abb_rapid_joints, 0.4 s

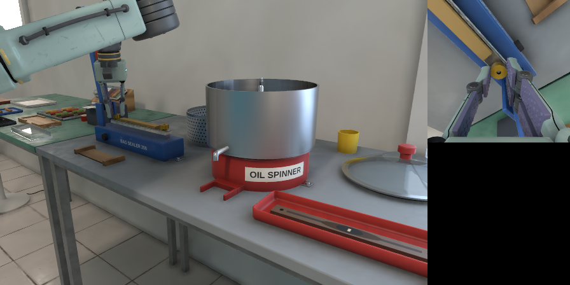R joints 22 108 -90 98 105 -82 26, 698 268 863, 8 9 -99, -76 65 0, 22. Torso joints 583. Base. Camera 146 -601 1048, 73 63 -29, 65 -76 -2
MoveAbsJ [21.7,108.0,-90.1,97.9,104.7,-81.6,26.5], vmax, fine, tool0;
g_MoveTo 22.1;
Set_torso [582.9];
Set_base [0.0,0.0,0.0];

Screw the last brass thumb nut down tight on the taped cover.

MoveAbsJ [20.9,102.0,-85.6,93.3,105.3,-87.9,-29.2], vmax, fine, tool0;
g_MoveTo 37.2;
